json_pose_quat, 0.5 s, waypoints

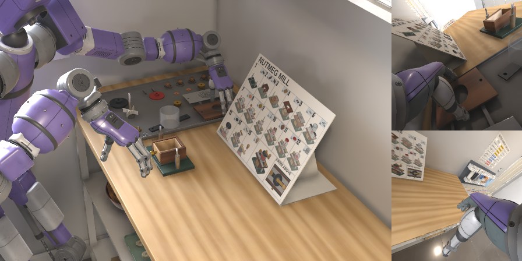R 457 -154 264, 0 0 -100, 100 0 0, 96, tips 15 -12 123, 21 106 124, 4 106 125, -13 107 122. L 446 563 30, 1 -2 -100, -74 68 -2, 88, tips 15 5 124, 23 -97 126, 6 -99 126, -10 -40 66. Base. Camera 1050 -1220 1120, -31 79 -54, 93 36 0
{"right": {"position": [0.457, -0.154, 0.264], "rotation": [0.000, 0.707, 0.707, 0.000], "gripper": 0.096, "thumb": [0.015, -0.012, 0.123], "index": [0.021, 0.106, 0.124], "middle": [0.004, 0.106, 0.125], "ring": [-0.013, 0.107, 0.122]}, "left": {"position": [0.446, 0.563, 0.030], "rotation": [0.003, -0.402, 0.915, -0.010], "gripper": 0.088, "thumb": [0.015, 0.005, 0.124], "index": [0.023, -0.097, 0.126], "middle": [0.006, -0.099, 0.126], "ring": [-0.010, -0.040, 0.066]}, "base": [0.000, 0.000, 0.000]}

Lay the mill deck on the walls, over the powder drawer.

{"left": {"position": [0.446, 0.564, 0.025], "rotation": [0.003, -0.402, 0.915, -0.009], "gripper": 0.073, "thumb": [0.016, -0.006, 0.126], "index": [0.024, -0.094, 0.126], "middle": [0.006, -0.094, 0.125], "ring": [-0.010, -0.040, 0.063]}}
